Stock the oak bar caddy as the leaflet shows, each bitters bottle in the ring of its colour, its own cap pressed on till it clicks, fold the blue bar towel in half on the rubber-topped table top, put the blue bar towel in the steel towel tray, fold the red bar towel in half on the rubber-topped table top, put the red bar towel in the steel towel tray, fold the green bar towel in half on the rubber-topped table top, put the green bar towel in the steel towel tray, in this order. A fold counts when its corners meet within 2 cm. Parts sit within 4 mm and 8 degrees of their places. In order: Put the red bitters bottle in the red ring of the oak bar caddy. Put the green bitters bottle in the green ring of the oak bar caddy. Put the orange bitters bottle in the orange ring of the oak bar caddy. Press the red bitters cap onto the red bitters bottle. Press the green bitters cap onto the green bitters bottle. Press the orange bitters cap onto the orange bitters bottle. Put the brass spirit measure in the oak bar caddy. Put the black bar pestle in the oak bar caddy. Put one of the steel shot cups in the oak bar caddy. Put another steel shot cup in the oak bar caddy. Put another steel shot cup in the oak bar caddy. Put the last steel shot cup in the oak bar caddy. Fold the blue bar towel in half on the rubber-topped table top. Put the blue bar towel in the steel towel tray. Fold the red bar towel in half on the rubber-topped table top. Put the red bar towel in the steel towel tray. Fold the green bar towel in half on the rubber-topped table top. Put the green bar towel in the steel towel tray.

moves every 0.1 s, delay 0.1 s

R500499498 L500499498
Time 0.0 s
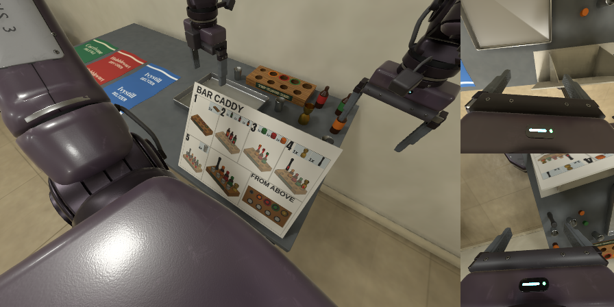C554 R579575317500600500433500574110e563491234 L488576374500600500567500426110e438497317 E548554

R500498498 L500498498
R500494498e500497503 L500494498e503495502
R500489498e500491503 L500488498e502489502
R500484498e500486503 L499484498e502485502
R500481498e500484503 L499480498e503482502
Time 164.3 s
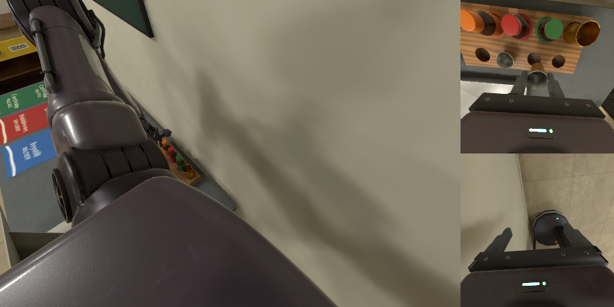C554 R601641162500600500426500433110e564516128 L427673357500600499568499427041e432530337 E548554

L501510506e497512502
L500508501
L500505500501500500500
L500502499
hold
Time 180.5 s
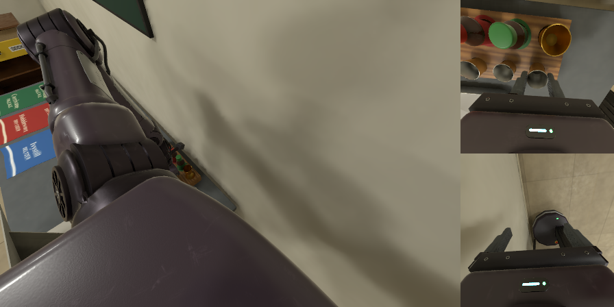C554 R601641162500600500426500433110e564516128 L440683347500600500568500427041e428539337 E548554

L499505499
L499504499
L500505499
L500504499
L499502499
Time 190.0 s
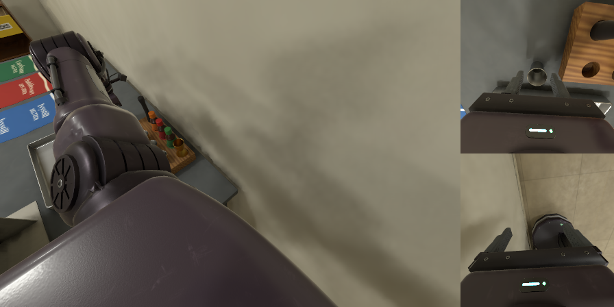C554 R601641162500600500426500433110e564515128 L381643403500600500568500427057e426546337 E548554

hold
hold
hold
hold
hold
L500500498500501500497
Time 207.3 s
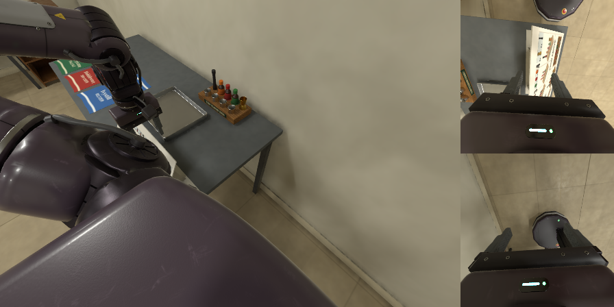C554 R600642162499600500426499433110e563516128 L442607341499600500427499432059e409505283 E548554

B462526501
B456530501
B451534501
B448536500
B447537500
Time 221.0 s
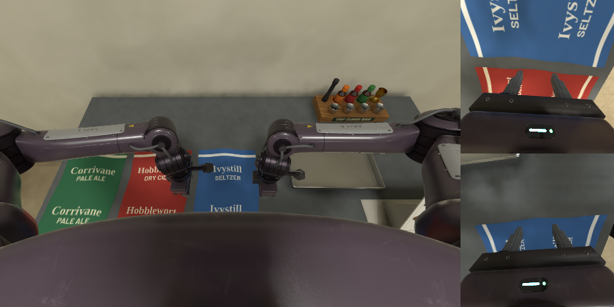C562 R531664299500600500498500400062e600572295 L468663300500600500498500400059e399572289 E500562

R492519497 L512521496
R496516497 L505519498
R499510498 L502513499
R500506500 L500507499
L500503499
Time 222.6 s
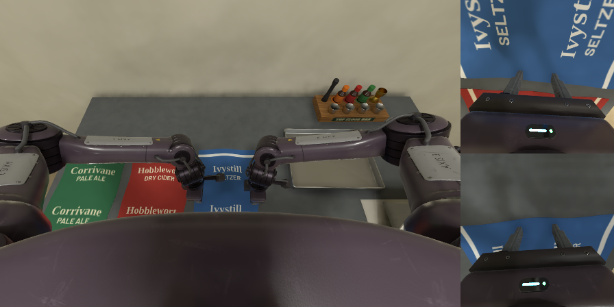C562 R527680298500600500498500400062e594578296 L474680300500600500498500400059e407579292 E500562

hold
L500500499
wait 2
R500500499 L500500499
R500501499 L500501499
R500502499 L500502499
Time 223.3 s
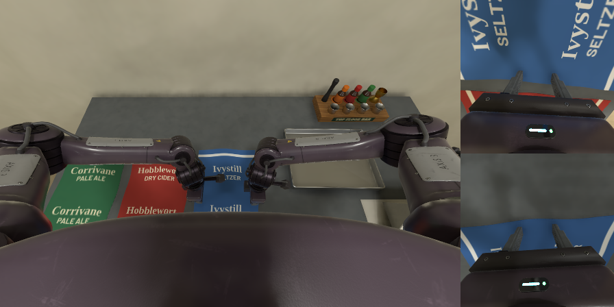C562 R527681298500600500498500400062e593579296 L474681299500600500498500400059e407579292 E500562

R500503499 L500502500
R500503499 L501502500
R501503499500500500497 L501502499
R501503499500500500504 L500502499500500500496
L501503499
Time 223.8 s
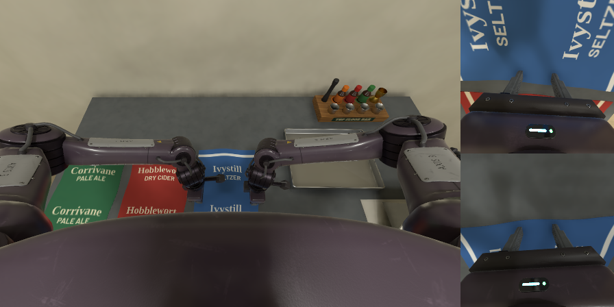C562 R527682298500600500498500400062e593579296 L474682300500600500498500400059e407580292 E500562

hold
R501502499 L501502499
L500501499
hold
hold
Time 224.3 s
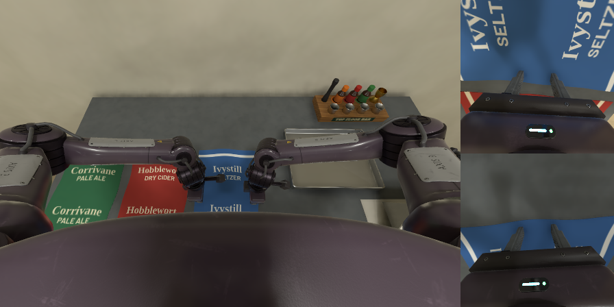C562 R527682298500600500498500400057e593579296 L474682300500600500498500400056e408580292 E500562

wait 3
L500502499
hold
hold
L500501499
R501503499
hold
R501502499 L500502499
hold
hold
L500501499
hold
hold
R501503499 L500502499
hold
R501502499
L500501499
hold
L500502499
hold
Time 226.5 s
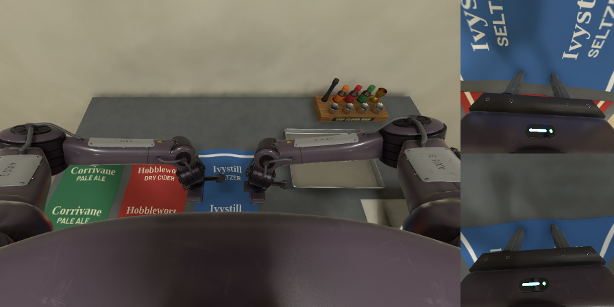C562 R527682298500600500498500400056e593579296 L474682300500600500498500400056e407580292 E500562

R501503499
L500501499
hold
R501502499 L500502499
hold
hold
hold
L500501499
R501503499
hold
R501502499 L500502499
hold
hold
hold
R501503499
L500501499
hold
R501502499 L500502499
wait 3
R501503499500500500504 L500501499500500500495
hold
R501502499 L500502499
hold
hold
L500502499500500500497
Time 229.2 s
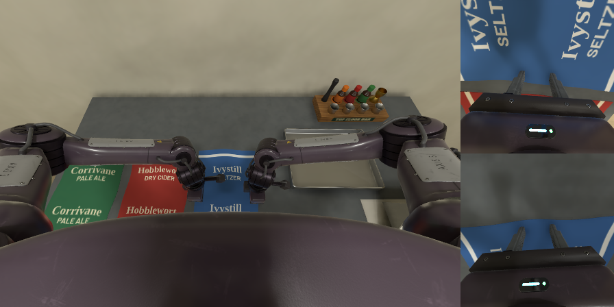C562 R526682298500600500498500400051e593579296 L474682300500600500498500400051e407580292 E500562

R501503499
L500501499
R501502499500500500504 L500501499500500500496
L500502499
R501503499500500500490
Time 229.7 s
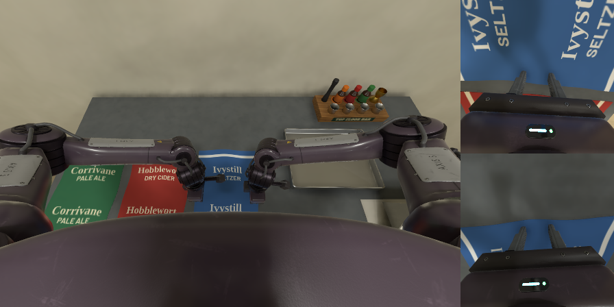C562 R526682298500600500498500400046e593579296 L474682300500600500498500400045e408580292 E500562

R501503499500500500497
R501502499500500500504 L500502499500500500495
hold
R500500500 L500500500
hold
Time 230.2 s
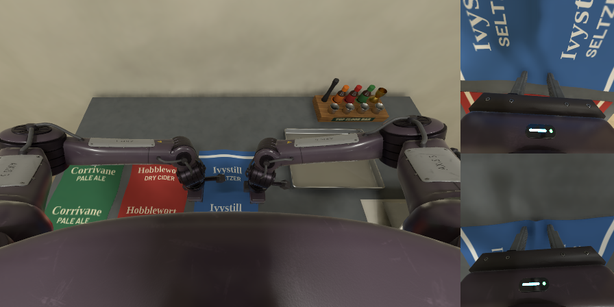C562 R526682298500600500498500400041e593579296 L474682300500600500498500400041e408580292 E500562

L500500499
hold
R500500499
hold
R500501499 L500501499
R500502499 L500502499
R500502499500500500497
R500503499500500500509 L500503499
hold
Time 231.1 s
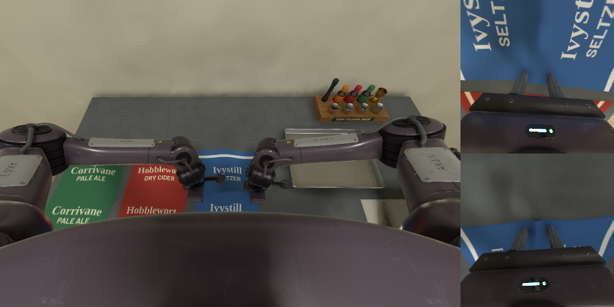C562 R526682298500600500498500400041e593579296 L474682300500600500498500400040e407580292 E500562

R500502499500500500492 L500502499500500500492
hold
hold
R500502499500500501492 L500502499500500500492
hold
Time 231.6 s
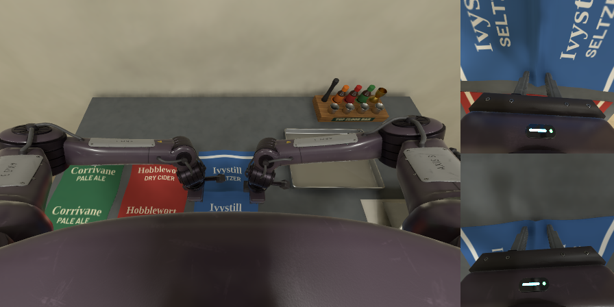C562 R526682298500600500498500400033e593579296 L474682300500600500498500400028e408580292 E500562

R501502499500500500492 L500503499500500500492
L500502499
R501503499500500500492 L500502499500500500492
hold
R501502499500500500493 L500502499500500500494
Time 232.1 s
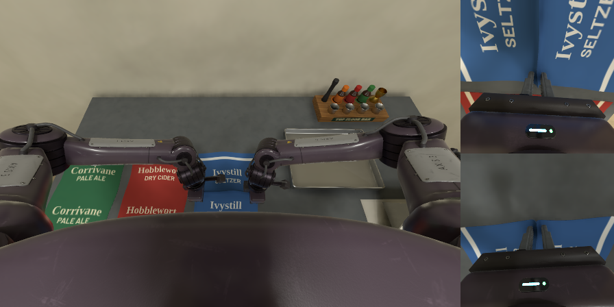C562 R526682298500600500498500400017e593579296 L474682300500600500498500400014e408580292 E500562

hold
R501502499500500500496 L499503499500500500497
hold
R501502499500500500497 L499502499
hold
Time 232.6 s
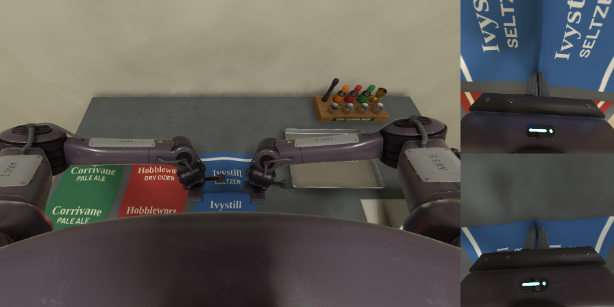C562 R526682298499600500498500400003e593579296 L474682300500600500498500400003e408580292 E500562

L499502499500500500497
hold
L499503499
R501503499
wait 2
R501501499 L499501499
R501499499 L499499499
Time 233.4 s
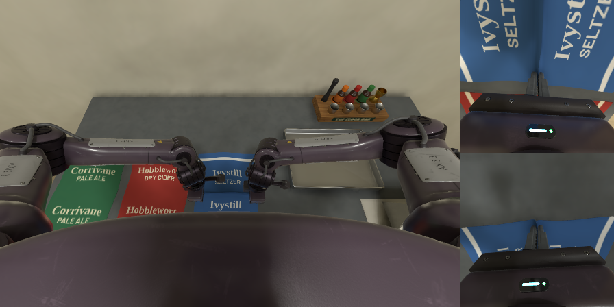C562 R526682298499600500498500400003e593579296 L474682300500600500498500400002e408580292 E500562

R501494499 L500494499
R501488498 L500488499
R500483498 L500483499
R500480499 L500480499
R500478499500500499500 L499478499
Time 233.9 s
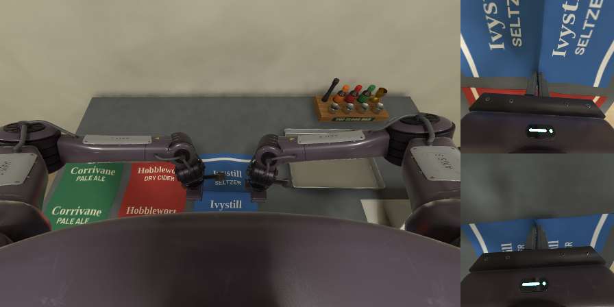C562 R526676298499600500498500400003e595577296 L474676300500600500498500400002e406579292 E500562

R500476499 L499476499
R500474499 L500475499
R501474499e500481507 L501474499e500482508
R501475499e498474510 L500474499e501476511
R500475499e497473510 L500474499e501475510
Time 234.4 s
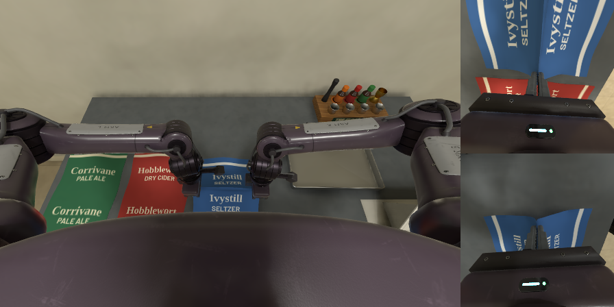C562 R527663298500600500498500400003e596571298 L474663300500600500498500400002e405572294 E500562

R500474499e497473509 L500474499e501475509
R500474499e497472507 L500474499e502475508
R500474499e498472506 L500475499e502475506
R500474499e497470504 L500474499e502471506
R501474499e497471503 L500474498e502472504
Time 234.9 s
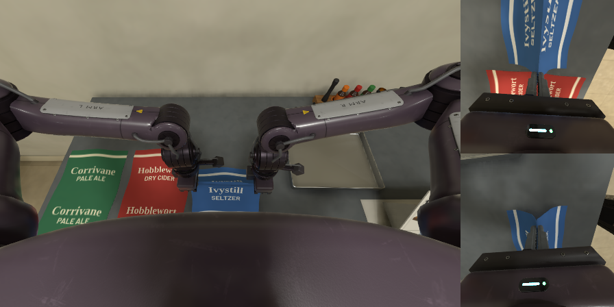C562 R526648298500600500498500400003e595555302 L474648300500600500498500400002e405558298 E500562

R501475499e497472501 L501474499e502473503
R500477499e497472500 L500477499e503473502
R500479499e497473499 L500479499e502474500
R500483498e497478498 L500483499e500480499
R500487498e498484498 L500487499e501485499
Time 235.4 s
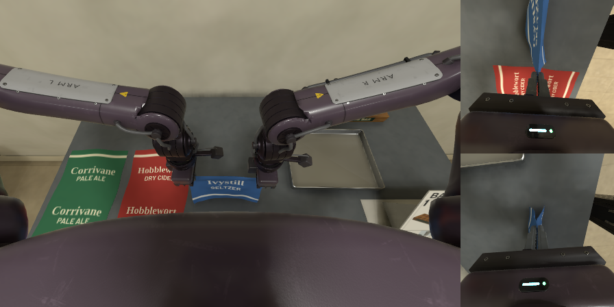C562 R526636298500600500498500400003e594539303 L474636300500600500498500400002e406542299 E500562

R500491499 L500491499e500487499
R500494500 L500494499e503490500
hold
hold
hold
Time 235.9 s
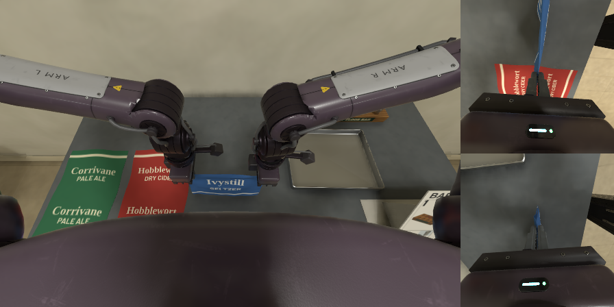C562 R526633298500600500498500400003e593534302 L474633300500600500498500400002e406537299 E500562

hold
hold
hold
hold
hold
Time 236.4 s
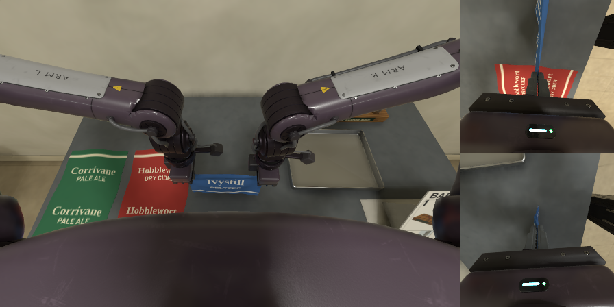C562 R526633298500600500498500400003e593534302 L474633300500600500498500400002e406537299 E500562

hold
hold
hold
hold
hold
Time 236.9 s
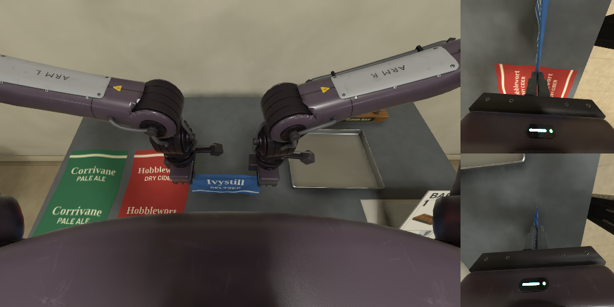C562 R526633298500600500498500400003e593534302 L474633300500600500498500400002e406537299 E500562

hold
hold
hold
hold
hold
R501499500 L500499500
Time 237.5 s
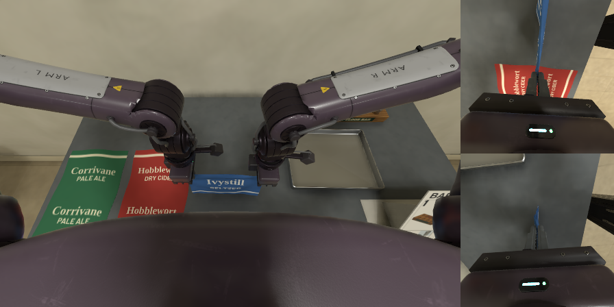C562 R526633298500600500498500400003e593534302 L474633300500600500498500400002e406537299 E500562

R501499502 L500499502
R500499505 L501499505
R500499507 L500499508
R501500511 L500500511
R501501514500501500500 L500501514
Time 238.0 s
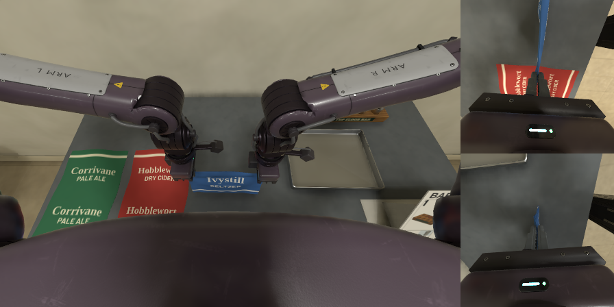C562 R526632300500600500498500400003e594534302 L474632302500600500498500400002e406537299 E500562

R500504515 L501504516
R500508517 L500508517
R501511517 L500511516
R501513516 L501513515
R501515514 L501514515
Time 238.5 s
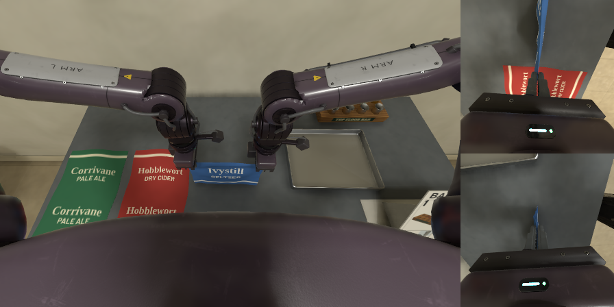C562 R527636310500600499497499400003e593536302 L474636311500600500498500400002e408539300 E500562

R501515514 L500515515
R500515515 L500515515e505505504
R500515514e492506504 L500515514e508505505
R500515514 L500515514
R501515514 L501515514
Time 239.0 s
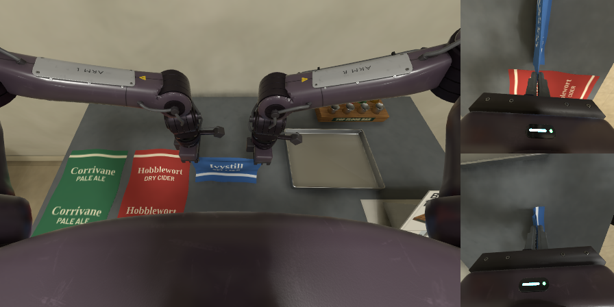C562 R527644318500600499497499400003e590540304 L475644320500600500498500400002e411542302 E500562

R501516513 L501516514
R501515514 L500516513
R500516514 L500515514
R500516514 L500515514
R501516514 L500516514
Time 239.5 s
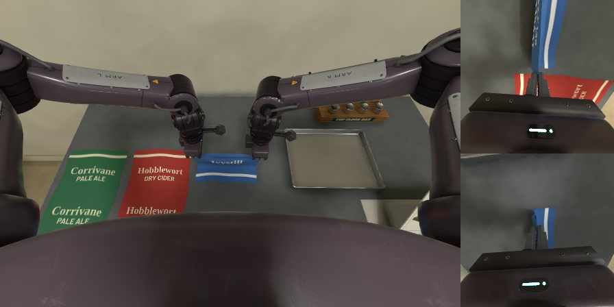C562 R527654326500600499497499400003e587545306 L475654328500600500498500400002e415547304 E500562

R500515514 L500516514
R500515513 L500515514
R501516513 L500516513
R501516513 L501516513
R501515514 L501516513
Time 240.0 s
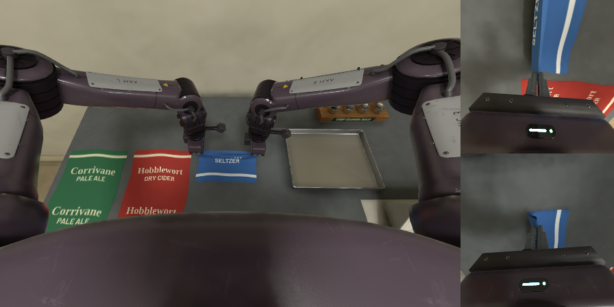C562 R527663335500600500497500400003e582551307 L475663336500600500498500400002e421552306 E500562

R500515514e485509503 L501515514e514508504
R500516514e484509503 L500515513e515509504
R500516513 L500515514e514511502
R500515512 L500515513e515512502
R501513510 L500513511e515510502
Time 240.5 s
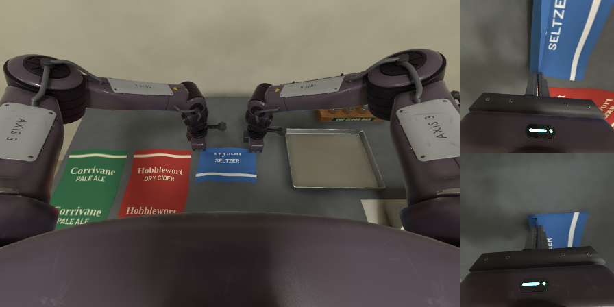C562 R527672343500600500497500400003e575556309 L475672344500600500498500400002e427558308 E500562

R501511509 L500511509
R501508508 L500509506
R500506505 L500506505
R500504503 L500504503
R500502501 L500502501
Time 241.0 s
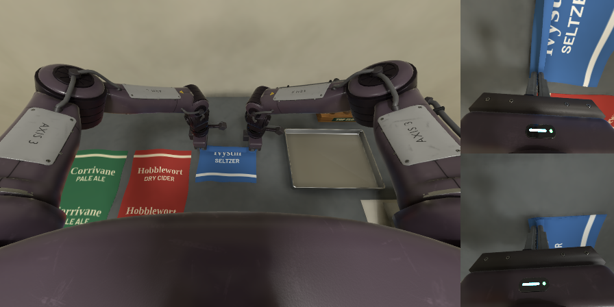C562 R527678348500600500497500400003e571561309 L475678350500600500498500400002e433562308 E500562

R500501500 L500500500
hold
hold
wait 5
R501499498500500500528 L500499498500500499528
L500498499
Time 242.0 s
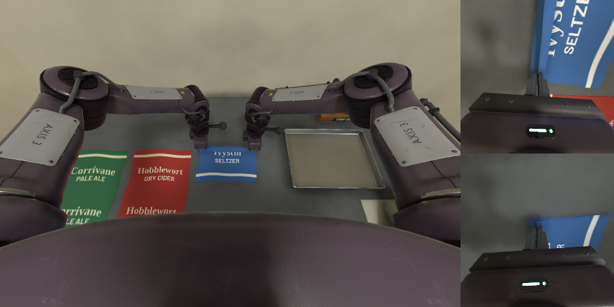C562 R527679349500600500497500400003e570562309 L475679350500600500498500400002e434563309 E500562

R500497499 L500497499
R500494500500500500531 L500494499500500500531
R500490500 L499490500
R500486500500500500527 L500487500500500500525
R500483500 L500484500
